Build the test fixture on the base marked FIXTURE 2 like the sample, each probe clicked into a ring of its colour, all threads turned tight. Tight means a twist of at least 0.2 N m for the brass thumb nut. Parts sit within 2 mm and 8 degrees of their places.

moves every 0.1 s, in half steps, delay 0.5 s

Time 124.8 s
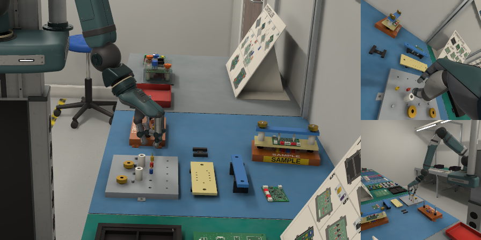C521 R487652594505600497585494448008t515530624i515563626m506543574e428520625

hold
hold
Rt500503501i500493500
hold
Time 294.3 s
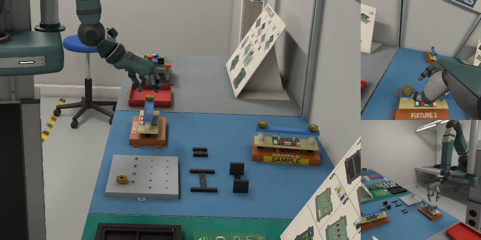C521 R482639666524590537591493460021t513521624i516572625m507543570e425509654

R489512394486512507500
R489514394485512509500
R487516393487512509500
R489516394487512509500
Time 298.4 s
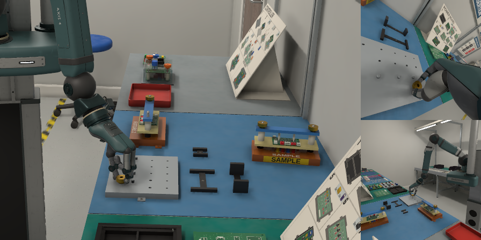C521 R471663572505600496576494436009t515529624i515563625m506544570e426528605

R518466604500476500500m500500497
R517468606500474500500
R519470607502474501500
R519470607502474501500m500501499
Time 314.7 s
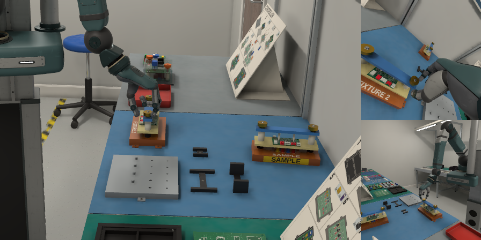C521 R483647638506600499599494486016t516525624i515569624m506544574e427511642

R515500523500494500500t506506500
R483500518t506508500
R449500511t503509499
R461498498t500503500
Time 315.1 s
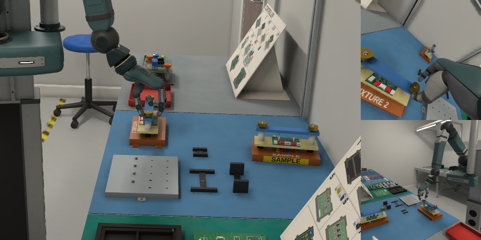C521 R485647642506600499599494490021t511520624i515569625m506544574e428512644

R492500483500504500500t498499500
R505502474500508500500
R498500468500508500500t498498500
R485500471500508500500i499497499
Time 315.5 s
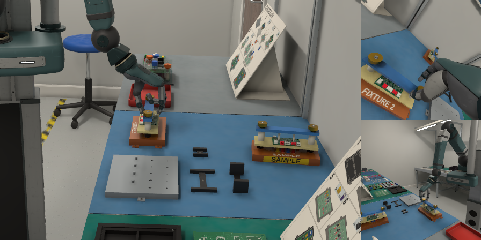C521 R482647645506600499600494493016t518526625i515569625m506544574e427511646

R483500477i499495499
R517502482499504502500i500493499
R551502487i500492499
R539500500500498500500i500498500
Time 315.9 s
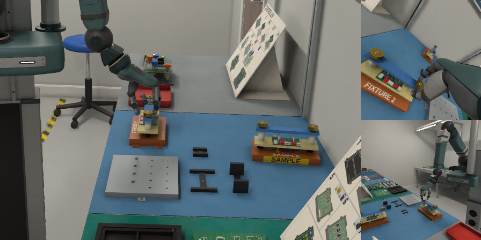C521 R481647641507600499599493489018t516525625i516573626m506544574e427511644

R506498516500494500500i500501500
R495498526500494500500
R501500529500492500500t503504499
R511500528496488499500t505505499
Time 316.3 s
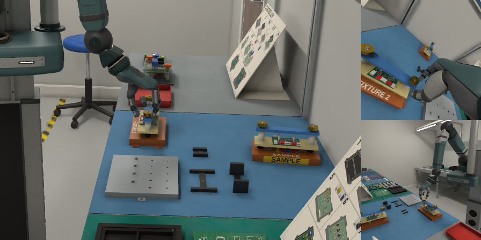C521 R483647638506600499599494486017t515524625i515569625m506544574e427511642

R512500526490482499500t507507499
R480500520488480499500t506510499
R446500510490484499500t504510499
R453498506494490500500t501504500
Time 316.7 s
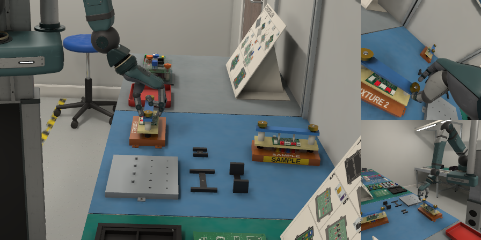C521 R485647641505600499599494489020t511521625i515569625m506544574e428512643

R482500504498496499500t498499500
R498502501t497497500
hold
R501500498500500500500
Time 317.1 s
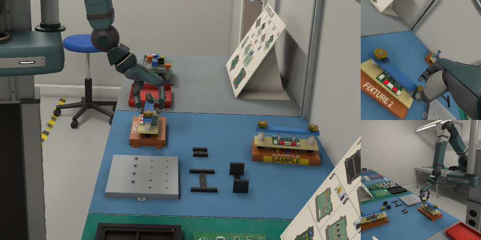C521 R483647645506600493600494502016t517525624i515569625m506544574e428512646

R505500489496496499500
R511500480490494499500
R511500474488492499500
R506500470488492499500i498501501
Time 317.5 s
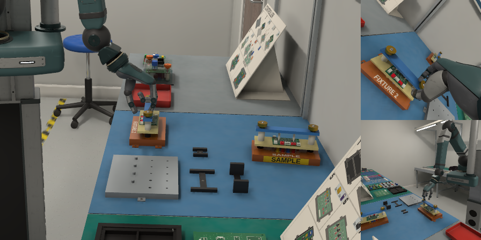C521 R479647646507599491600494505016t515525624i515569625m506544574e427510647

R505500483488488499500
R507502498488486499500
R509500506492490498500i499496499
R507500504i500497499
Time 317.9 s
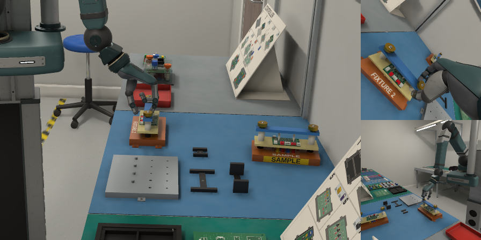C521 R481647644507599486599494509016t515525624i517569625m506544574e427511646

R504500499i500499500
R502500501500500500500t500500501
hold
hold
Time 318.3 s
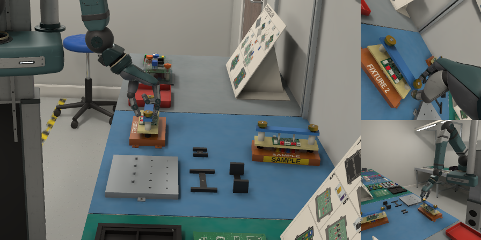C521 R483647642510597478598494519017t515525624i514570626m506544574e428512645

hold
hold
Rt500506500i501492500
hold
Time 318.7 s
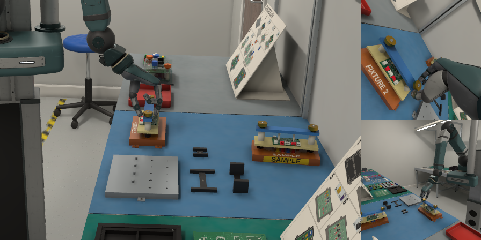C521 R483647642510597478598494520017t515524625i515569626m506544574e428512646

Rt500506499i501492499
Rt500508498i501491497
Rt502522492i504477491m500500497
Rt504535485i507466483
R498498499t504538483i507463481m500500497
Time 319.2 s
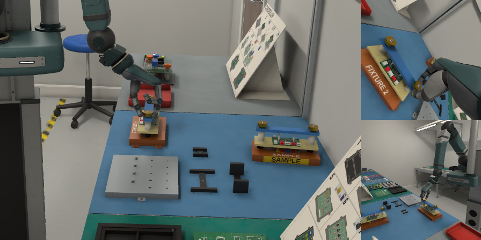C521 R483647642510597478598494520012t515527625i515565626m506544574e428512646

Rm500500497
R500498500504506501500m500500497
R501498498514516502500m500500497
R501498496520524503500m500500497
R501498496520526501500
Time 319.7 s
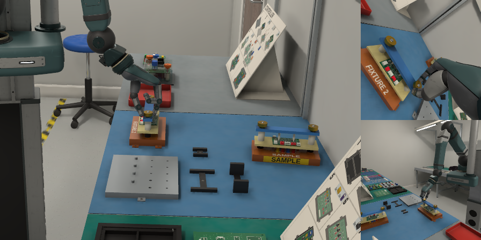C521 R483647642510597478598494520009t516530624i515563625m507544572e428512646

R499498496521528499500m500500497
R499498496521528499500
R500498494521528499500t508537483m500500497
R498498493521528497500
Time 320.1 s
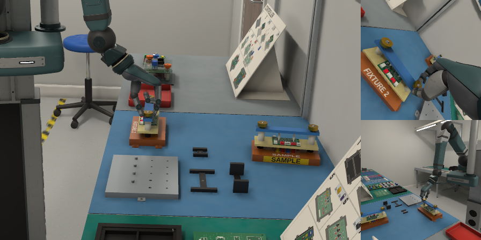C521 R483647642508598484599494511008t515530624i516563626m507544568e428512645

R498498493520526495500
R496498493520526495500
R496500491520528495500t513537483i506464481m500501499
R494500490520528493500
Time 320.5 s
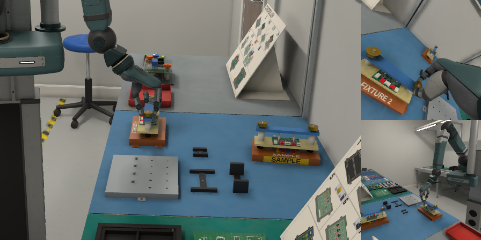C521 R483647642506600499599494490008t511530624i516562626m507544565e428512644

R494500492521526491500
R492500492522526489500t515537482
R492500492520526489500
R492502492520526487500
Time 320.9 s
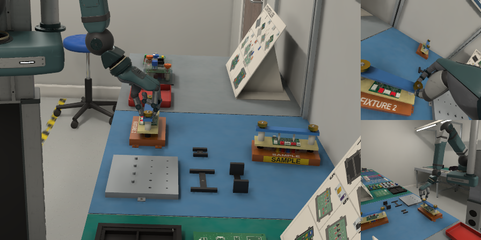C521 R483647642511598515594494466008t508530624i517562626m507545563e428512643

R492502492521526485500
R490502491523526483500t515536483
R491502494518520486500
hold
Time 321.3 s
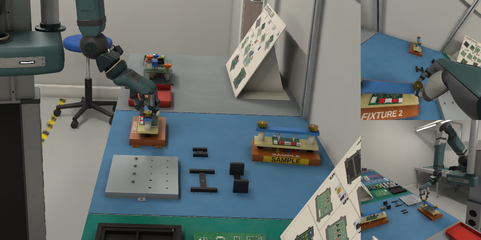C521 R483647641523594526585494448008t509531624i517563626m507545563e430514642

R495500495t516536483
hold
R495500495
Rt508519494i502480493
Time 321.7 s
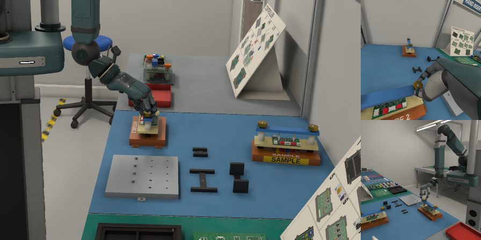C521 R483647641537586534575494435008t510531623i516563626m507545563e433517641

R499500498t499500500i500499500
Rt499498500i500502500
Rt500496500i500504500
R499500498498498501500t502492500i500508499m500499503
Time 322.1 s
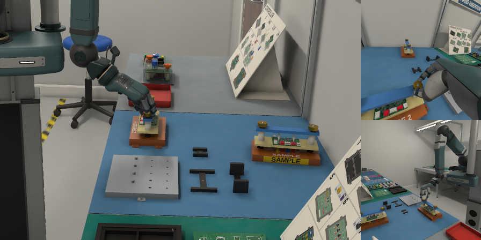C521 R483647641538585535574494433008t511531624i516563626m507545563e434518640

R500500500491492502500t504492500i499508499m500499506
R502498501487488503500t504495500i499504499
R501498502484484506500t503499501i499500500m500500506
R501498502481480507500m500500505
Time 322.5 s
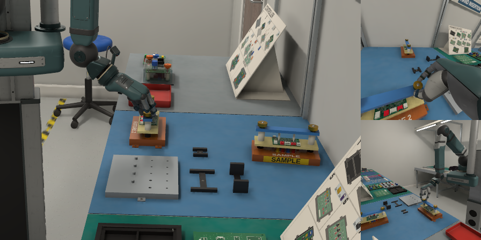C521 R483647641539585535574494433012t510528624i516566626m507545563e434518640

R503498503480480507500m500499505
R503498503480480507500i500499500
R501498504481480507500
R501498504481478507500
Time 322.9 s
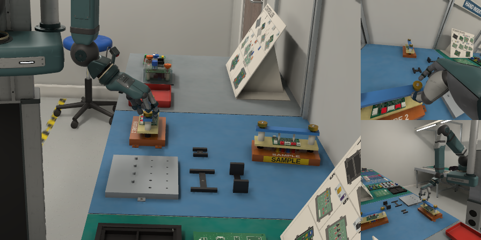C521 R483648641533589531580491440022t514521624i515573625m507544569e433517641

R501498502480478507500
R501498502481478507500
R503498505481478507500
R501500504481478507500
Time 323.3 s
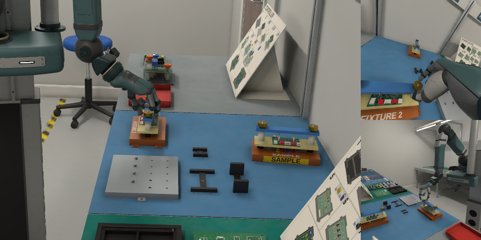C521 R483647641525594522588488453021t515522625i515572626m507543574e432515641

R501500504481478507500
R501498504482478506500
R501498504482478506500
R501500504482478506500
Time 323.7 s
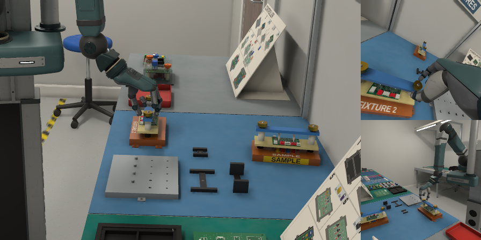C521 R483647641517598511595487470020t515522625i515572626m507543574e430514643

R501500504482478506500
R501500504486480507500
R501500502491486504500
R499498502493492502500
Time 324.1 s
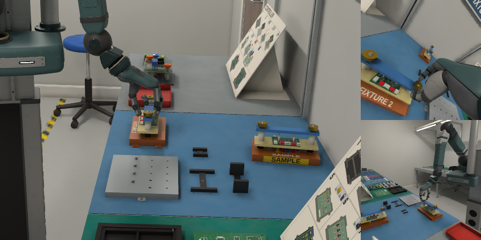C521 R483647642510599498599490491020t515522625i515572626m507543574e428512644

R500498500
hold
hold
Rt501506500i500494500
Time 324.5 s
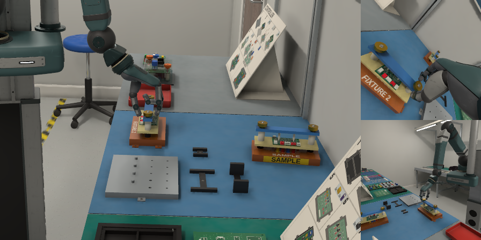C521 R483647642507599489600493505020t515522625i515572626m507543574e428512645

hold
Rt500506500i500494500
Rt500506500i500494500
Rt500501500i500496500
Rt501514496i502486496m500500499
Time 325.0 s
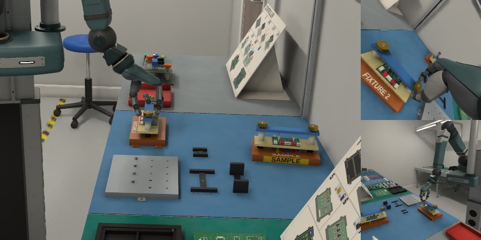C521 R483647642507599487600494507019t515523625i515570626m507543574e428511645

Rt503528489i505473488m500500497
Rt504538482i507464481
Rm500500497
Rt505538483i506464482m500500497
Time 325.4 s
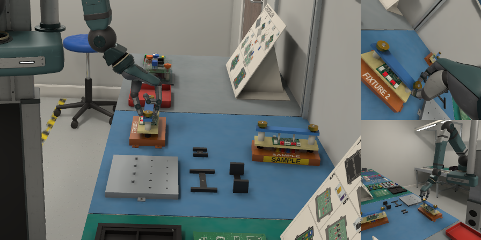C521 R483647642507599487600494507010t515528625i515564626m507543573e428511645

Rm500500497
Rm500500497
R500500500502502501500
R501500498510512501500t506538482m500500497
R499500496516524500500
R500500494521528499500i507465482m500500497
R500500492521528497500
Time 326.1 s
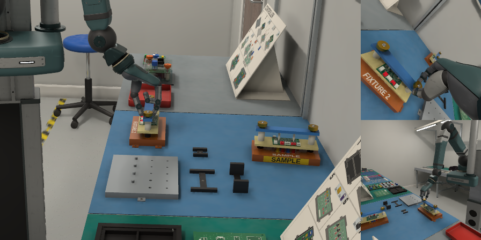C521 R483647642507599487600494507009t514529624i516563625m507543569e428511645

R498500491522530495500
R497500489522530495500t503535483m500501499
R497500489522530495500
R495500486522530494500
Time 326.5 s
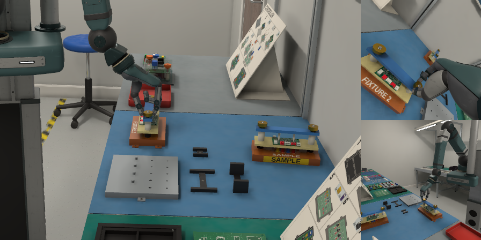C521 R483647643506600495600494496007t517531624i516562625m507543565e428511645

R493500486521528491500
R493500486521528491500
R492502483522530489500t509536483m500501499
R491502481522530487500
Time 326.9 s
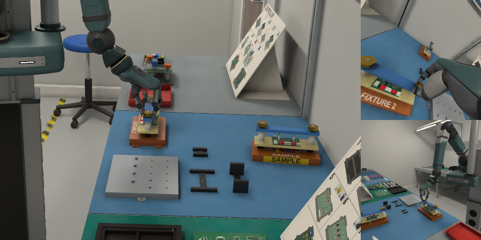C521 R484647643509599508597494476007t515531624i516562625m507544564e428512644

R488502482522528487500t509536483i506465481
R486502482520526487500
R486502482513518489500
hold
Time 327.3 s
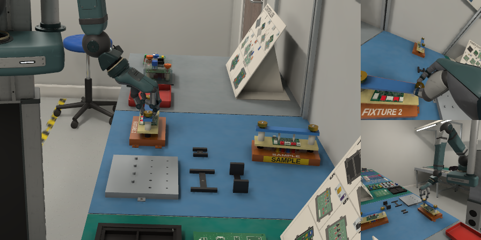C521 R484647643519595523588494454007t511531623i517562625m507544563e430514642

hold
R491500487500502500500t506528489i503472487
R493500488t502510498i501490497
R493500488500502500500t500499500i500501500
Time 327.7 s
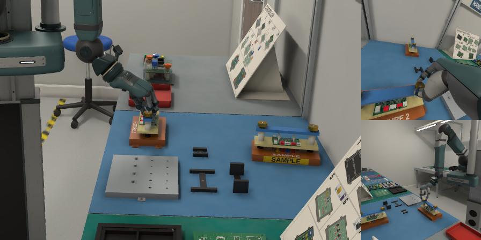C521 R484647642533589533578494438007t512531624i517562625m507545562e433517641

R492496490t499497500i499503500
R492478492498498501500t499496499i499505499
R493456494493494502500t501484499i499516499m500499505
R492444500488488505500t503478500i499520500m500498507
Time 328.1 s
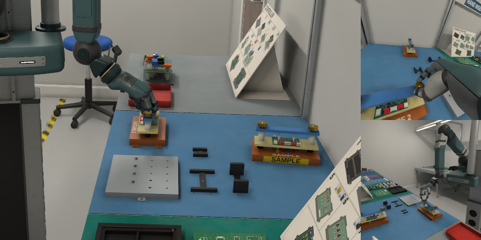C521 R484647642534588533578494437007t511531623i518562625m507545562e433517641

R487442503483482508500t503485501i499515500m499499508
R485442502481480509500i499506500m499500506
R485444500479478509500t501500500m500500505
R485444502479478509500i499500500m500500503
